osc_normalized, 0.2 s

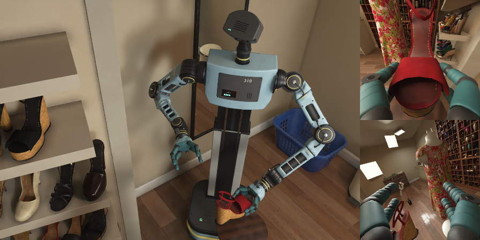R 467 -180 1182, 95 33 0, 31 -89 -33, 90, tips 18 -53 131, 19 53 131, -19 54 131, -19 -54 131. L 457 76 918, 67 -68 -29, -71 -70 0, 74, tips 19 44 131, 19 -47 131, -19 -45 131, -19 43 131. Camera 1463 -36 2304, -74 -13 -66, -18 98 1

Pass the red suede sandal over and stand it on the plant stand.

[-0.002, -0.001, 0.002, 0.000, 0.000, 0.000, -0.63, 0.000, 0.000, 0.000, 0.000, 0.000, 0.000, 0.000, 0.000, 0.000, 0.000, 0.000, 0.000, -0.075, 0.127, -0.232, 0.003, -0.010, 0.117, -0.06, 0.000, 0.000, 0.000, 0.000, 0.000, 0.000, 0.000, 0.000, 0.000, 0.000, 0.000, 0.000]
